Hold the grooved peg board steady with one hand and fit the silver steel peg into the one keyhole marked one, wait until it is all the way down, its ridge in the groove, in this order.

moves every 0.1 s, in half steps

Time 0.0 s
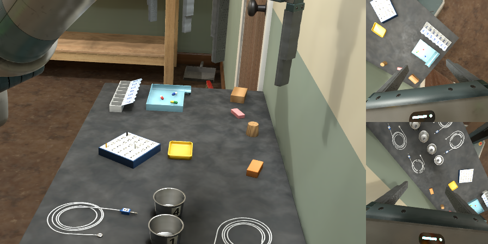C525 R528569444500600500432500574128e483505372 L491584573500600500432500574128e417542606

R496498499 L496498499
R488506511503506505500 L494502485500494500500e501490496
R478518527507518509479 L491510460500486500481e499472492
R461536549514532518500 L485520429500474500500e500452484
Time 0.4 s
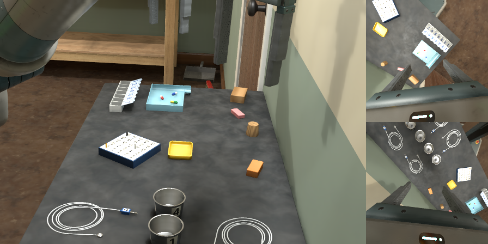C525 R526571446497600502436496577107e483505372 L491585569500600500429500571109e417540606

R448550568517544526471 L479528400500464500474e505450476
R439560578519552535500 L476532384500458500500e516464470
R436564584519554539470 L475536375498454500474
R436566586519556541500 L475538373498454500500
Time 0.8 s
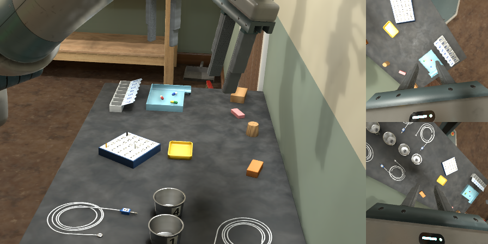C525 R517581459480597515463478591049e488507374 L487591550500600501414499552057e419533601

R436566584516554543470 L475538373498454500474
R436568582512554546500 L473536373498454500500
R437570578510552548480 L473536373498454500483
R439574576507552549500 L475540373498452500500
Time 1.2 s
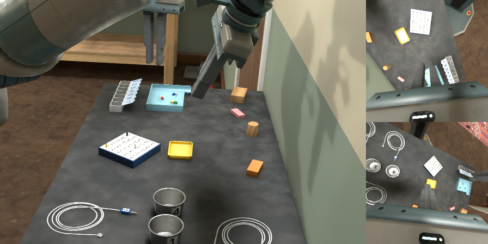C525 R507593472463588529499468595000e495511378 L484598530500600501404500527014e426533593

R442576573507550551500e559580510 L475544375498452500500
R442578569505548553500e564610501 L476550378498452500500e548500428
R445580565503546555500e565628499 L476554380500454500500e547504426
R447580561499544554500e558630502 L477560386500454500500e547510426
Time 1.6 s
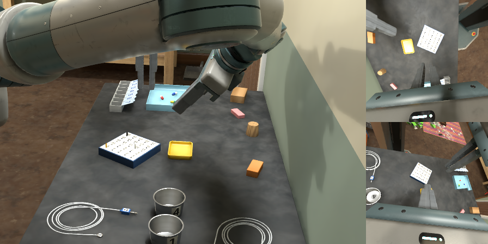C525 R498606484448574543534472590000e505526379 L480606509500600501400500500014e433533582

R450580556497540554500 L478566394498456500500e544520427
R453578550497536554500 L481572406498458498500
R458576543495532552500 L483578421498460498500
R465570536495528548500 L484576437498464498500
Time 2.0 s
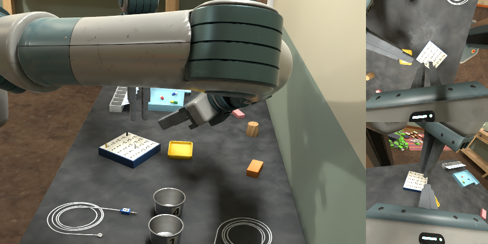C525 R491618491438560551555487582000e513540383 L478617495500600501402500478014e440536570

R472556526495522538500e529558524 L488564454498472500500
R481540520498516526500e518552513 L492546473498480500500
R488520511498508514500e510536503 L494526485
Re504518501
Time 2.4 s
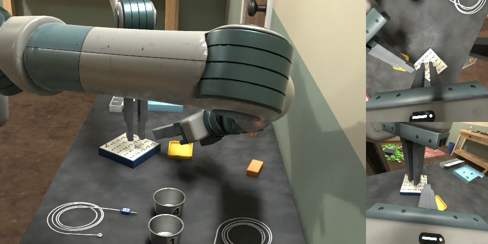C525 R488626495433549556564500576000e517548386 L477626489500600500406500465014e443540565

R496500501500502502500
hold
hold
hold
hold
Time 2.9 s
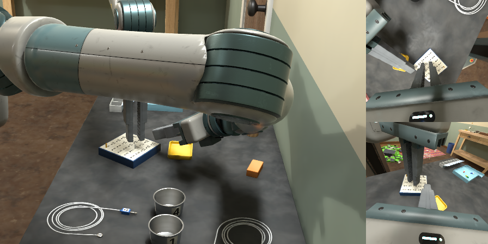C525 R488626495433548557565500576000e517549386 L476627489500600500406500465014e444540565

hold
R496496499 L496498501
R494496499
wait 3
R495506503 L498504500500496500500
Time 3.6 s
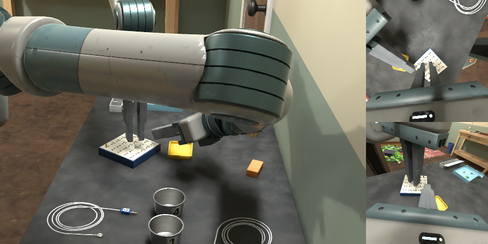C525 R487626495433548557565500576000e517549385 L476627489500600500406500465014e443540565

R491516505 L496510499500492500500
R491520505 L496516499
R492520503 L498516500
R496514501 L498514500
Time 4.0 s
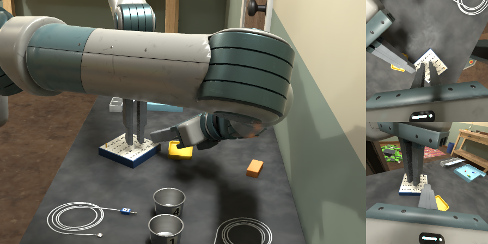C525 R487629496433548557565501576000e518550387 L476629489500600500408500462014e444542565

R498510500 L498514500
R498504500 L498512500
L498510500
hold
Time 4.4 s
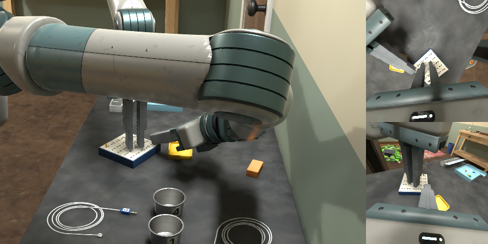C525 R486630496433548557565500576000e518550388 L476631489500600500408500462014e444543565

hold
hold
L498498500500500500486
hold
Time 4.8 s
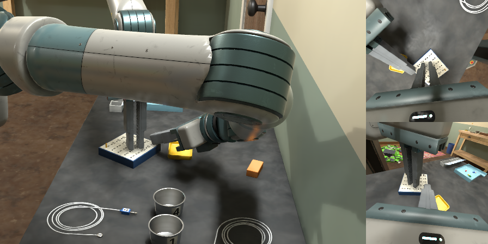C525 R486630496433548557565500576000e518550388 L476632489500600500408500462002e444543565

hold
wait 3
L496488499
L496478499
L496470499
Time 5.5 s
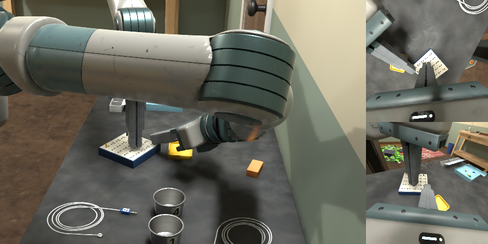C525 R487630496433548557565500576000e518551388 L476630489500600500408500462003e444543565

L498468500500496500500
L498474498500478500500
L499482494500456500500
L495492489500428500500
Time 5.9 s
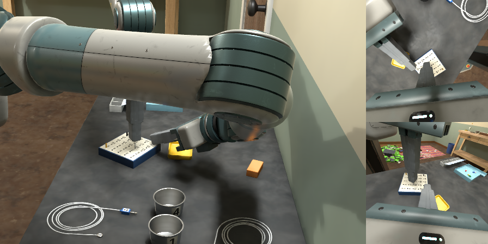C525 R486630496433548557565500576000e518551388 L476626488500600500412500453000e444540565

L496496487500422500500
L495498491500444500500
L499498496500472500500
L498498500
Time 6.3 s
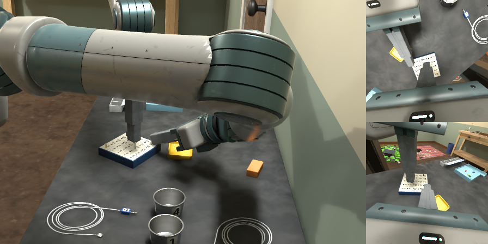C525 R486630496433548557565500576000e518551388 L476626487500600500434500425000e444537563

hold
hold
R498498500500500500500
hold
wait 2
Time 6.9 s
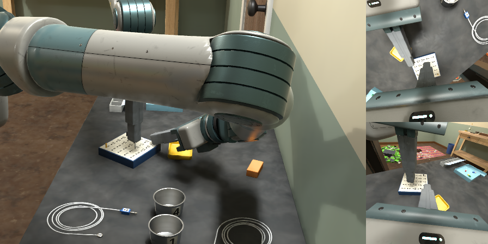C525 R487630496433547557565500576000e518551388 L476626487500600500434500425000e444537563

hold
R496500499 L498500502500514500514
R498502500 L499502504500530500500
L499504506500542500500
R498504500 L499506508500546500500
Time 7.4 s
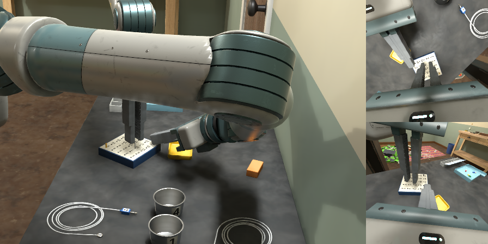C525 R487630496433547557565500576000e518551388 L476626487499600500425500434014e444539563

L499506508500546500500
L499506508500544500500
L499504506500536500500
L497504504500528500500
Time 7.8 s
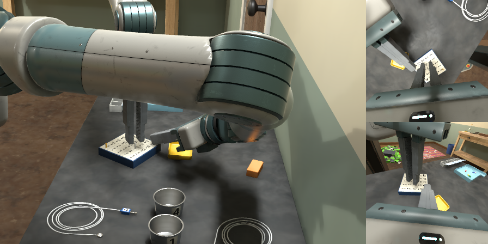C525 R486630496433547557565500576000e518551388 L476628488499600500411499455014e444541565

L498508502
L498514502
L498518502
L498516500
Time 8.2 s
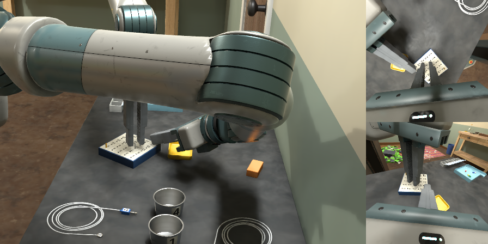C525 R486630496433547557565500576000e518551388 L476630489499600500408499461014e444543565

L498510500
hold
hold
L498498502500500498486
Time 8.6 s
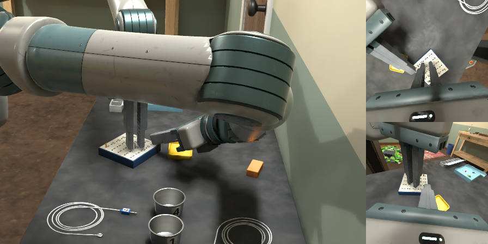C525 R486630496433547557565500576000e518551388 L476631489499600500408499461014e444544565

hold
hold
hold
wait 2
L498496500
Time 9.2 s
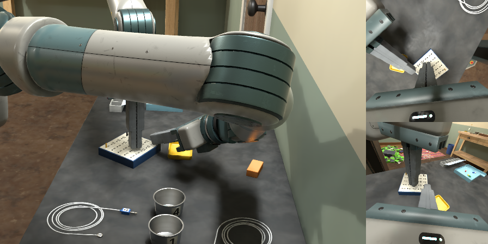C525 R486630496433547557565500576000e518551388 L476631489500600500408500461001e444543565

L498494500
L498490500
L498486500
L498484500
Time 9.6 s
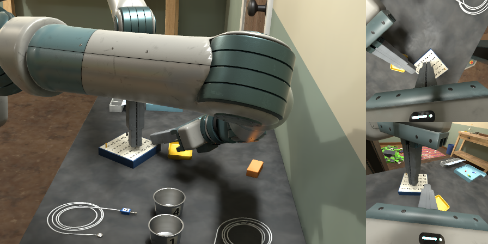C525 R486630496433547557565500576000e518551388 L476630489500600500408500461001e444543565

L498482500
L498482500
L498484500
L498486502
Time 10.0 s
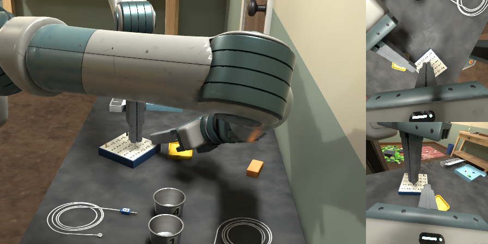C525 R486630496433547557565500576000e518551388 L476627489500600500408500461001e444541565

hold
hold
L496498499
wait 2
L499498496500480500500
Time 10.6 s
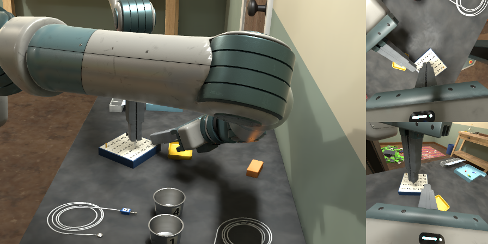C525 R486630496433547557565500576000e518551388 L476626489500600500408500461001e444541565

L497498492500456500500
L496498487500428500500
L496498485500408500500
L496498483500396500500
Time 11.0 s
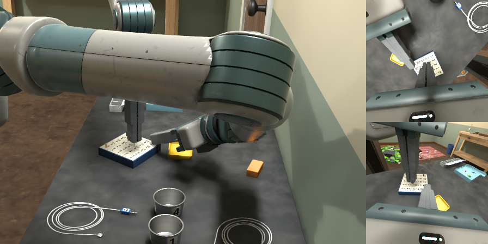C525 R486630496433547557565500576000e518551388 L476626487500600500421500439001e444539563

L496498483500392500500
L496498481500392500500e500470474
L496500483500392500500
L496498483500392500500
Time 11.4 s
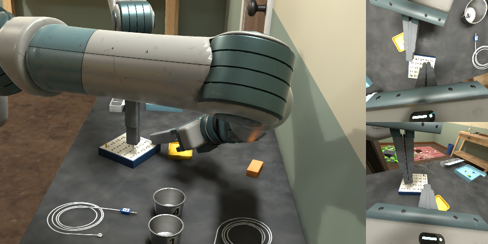C525 R486630496433547557565500576000e518551388 L476626484499600500479500402001e444534559

L496498483500390500500
L494498483498390500500e501484478
L494500483500392500500e504502486
L494498485500398500500e509522495
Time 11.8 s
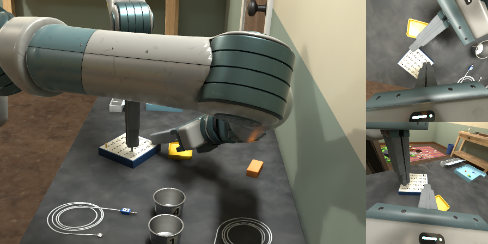C525 R486630496433547557565500576000e518551388 L475626481500600500540500409001e444530555

L496498485500406500500e510530497
L498500488500422500500e510530499
L497504490500438500500e510536503
L497504494500462500500e510536501
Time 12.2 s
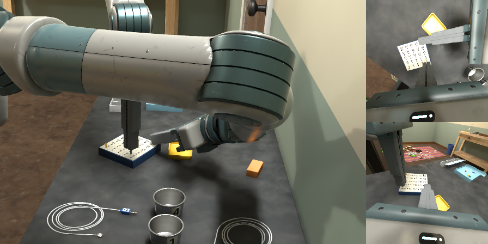C525 R486630496433547557565500576000e518551388 L475627479500600500576500435001e445535555

L496504497
hold
hold
L498500500
hold
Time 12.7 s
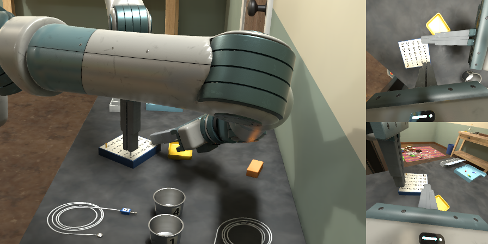C525 R486630496433547557565500576000e518551388 L475627479500600500583500444001e446538556

hold
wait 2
L498500500500498498500
L500500502
L500502502
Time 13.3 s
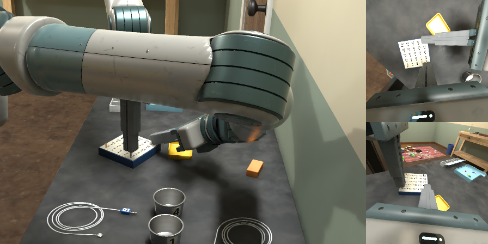C525 R486630496433547557565500576000e518551388 L475628479500600500583500445001e446538556

hold
L498504500
L498506500
L498510500
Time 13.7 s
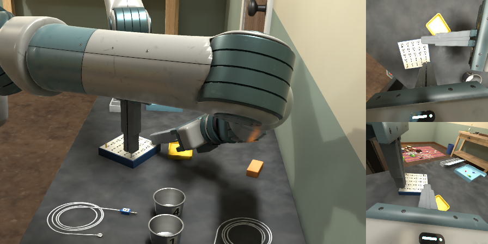C525 R486630496433547557565500576000e518551388 L475628479500600500583499445001e446538556

L498514500
L498518500
R498498500500500500500 L498498500
R500498500
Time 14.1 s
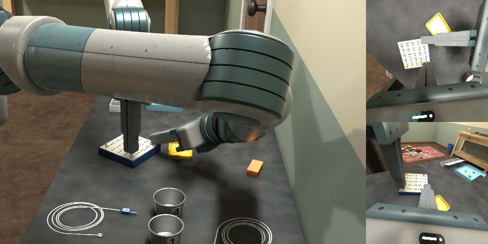C525 R486630496433547557565500576000e519551388 L475628479500600500584499445001e446538556

hold
hold
hold
hold
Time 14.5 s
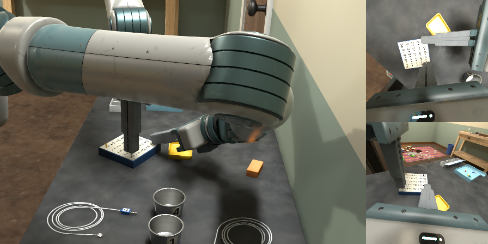C525 R487630496433547557565500576000e518551388 L475628479500600500583500445001e446538556

R498500500 L496496499
R498502500 L496494499
R498504500
hold
L498500500
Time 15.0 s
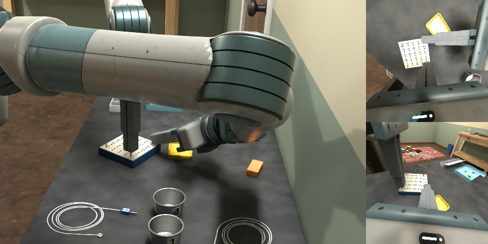C525 R487630496433546557565500576000e519551388 L475628479500600500583499445001e446538556

L498502500
hold
hold
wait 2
L498502500
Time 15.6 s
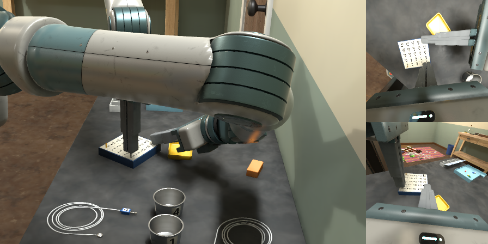C525 R487630496432546557565500576000e519551388 L475628479500600500583499445001e446538556

L498504500
L498506500
L498508502
L498510502
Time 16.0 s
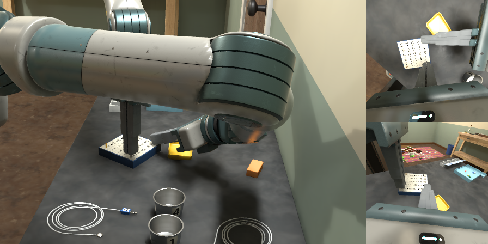C525 R487630496432546557565500576000e519551388 L475629479500600500583499445001e446539555

L498510502
L498512502
L498512500
L498512500
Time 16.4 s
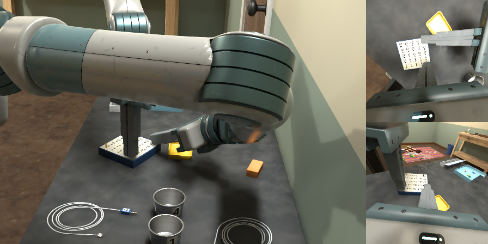C525 R487630496432546557565500576000e519551388 L475631479500600500584499445001e446540556

L498512500
L498512500
hold
hold
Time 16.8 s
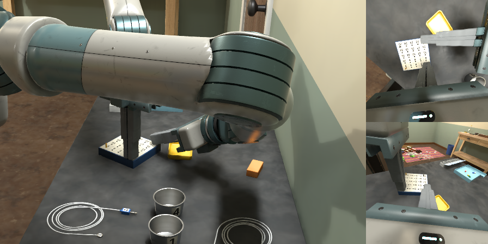C525 R487630496432546557565500576000e519551388 L475632479500600500584500445001e447540555

L498504500500500500500
hold
hold
L498498500
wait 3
L498498500500500500514
L498498500500500500513
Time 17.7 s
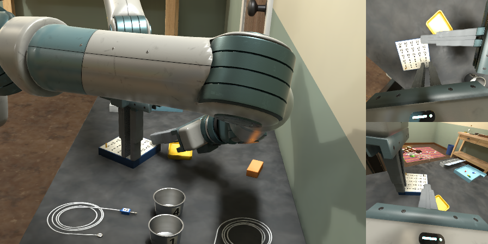C525 R487630496432546557565500576000e519551388 L475632479500600500584500445015e447540555

hold
hold
L498494500
L498486500
L498468502
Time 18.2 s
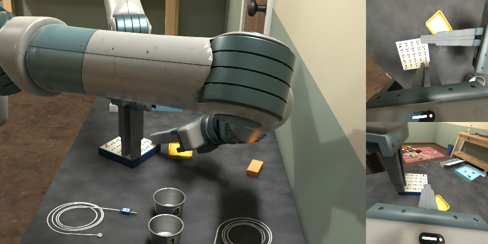C525 R487630496432546557565500576000e519551388 L475631479500600500584500445014e447540555

L496444501
R496498499 L495418503
R496478499 L491398505
R503454496 L489390509
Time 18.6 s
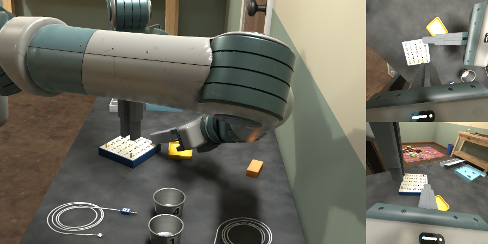C525 R487629496433547557565500576000e518551388 L475618479500600500584500445014e444534556

R514426486 L482390512
R528410472e462516438 L480398511
R542406459e457536432 L482412512
R549412454 L486428510
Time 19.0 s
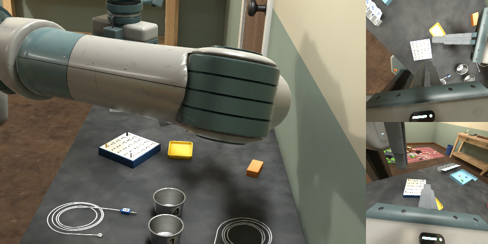C525 R492615491433547557565500576000e512552378 L472601481500600500584499445014e440524559

R546428458 L489446507
R535448466 L491462507
R519470480 L494478503
hold
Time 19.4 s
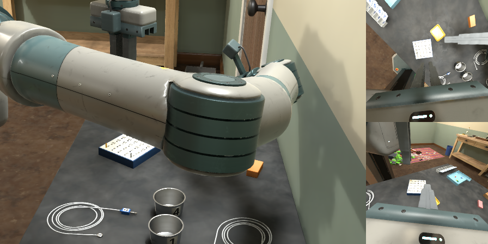C525 R498607486433547557565500576000e508558372 L471595482500600500584500445014e438520560

hold
hold
hold
hold
